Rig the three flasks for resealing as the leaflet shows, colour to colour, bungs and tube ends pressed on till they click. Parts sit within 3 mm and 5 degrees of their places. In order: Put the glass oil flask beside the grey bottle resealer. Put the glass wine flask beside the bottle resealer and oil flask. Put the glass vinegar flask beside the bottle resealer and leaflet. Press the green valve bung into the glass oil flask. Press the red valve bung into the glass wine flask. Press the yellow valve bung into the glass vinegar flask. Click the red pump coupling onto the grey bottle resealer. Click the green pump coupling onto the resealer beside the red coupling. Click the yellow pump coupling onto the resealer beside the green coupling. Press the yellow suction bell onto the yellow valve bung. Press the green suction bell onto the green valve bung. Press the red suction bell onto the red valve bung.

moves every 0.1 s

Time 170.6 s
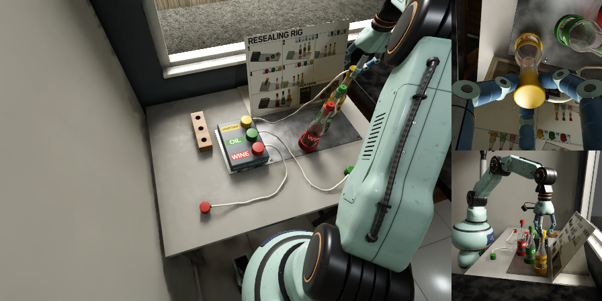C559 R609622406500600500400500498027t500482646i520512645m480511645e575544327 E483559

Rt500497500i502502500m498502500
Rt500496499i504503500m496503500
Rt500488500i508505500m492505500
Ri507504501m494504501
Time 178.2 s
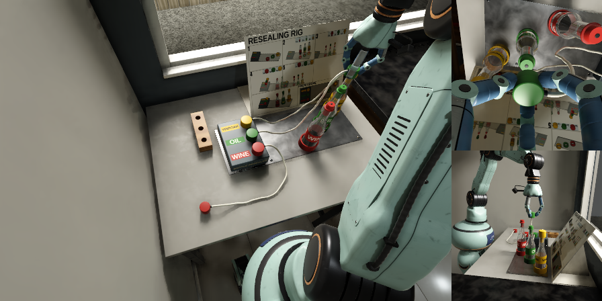C559 R592605385500600500400500509028t500479646i520512646m482511646e563520306 E483559

R500513500500501500500t500523488i472483482m528484482
R501519500t500524487i471482481m528484481
R501521500500501500500
R501517500m528484481
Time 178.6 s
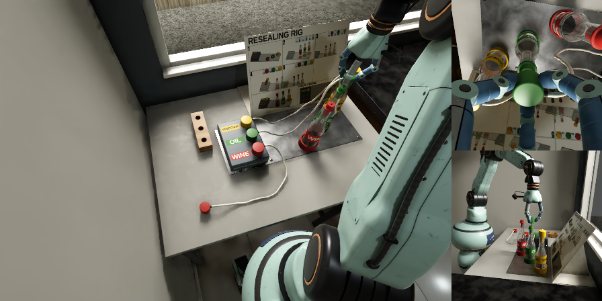C559 R593613385500600500401500511027t500480646i520511646m483511645e563521308 E483559

R500511500
R500508500
R500507500
R500507500
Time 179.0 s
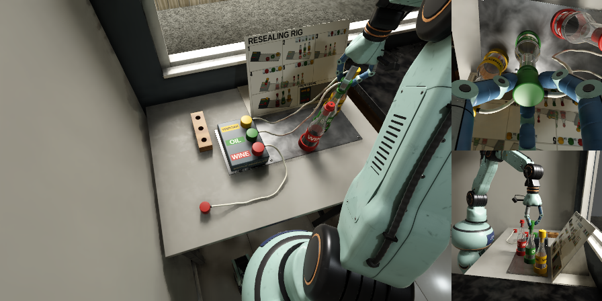C559 R593616385500600500401500511027t500480646i520511646m483511645e564522309 E483559

R500507500
R500508500
R500510500
R499511500
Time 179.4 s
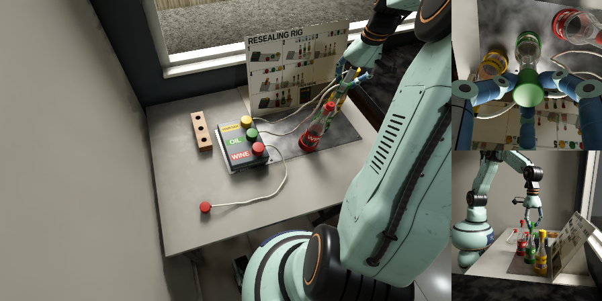C559 R593619385500600500401500511026t500480646i520511645m483511645e564523310 E483559

R499513500
R500514500
R500514500
R499514500
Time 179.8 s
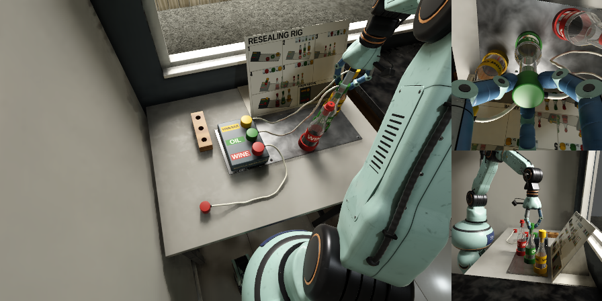C559 R593620386500600501401500511026t500480645i520511645m483511645e565523311 E483559

hold
hold
R500508500
R500503500
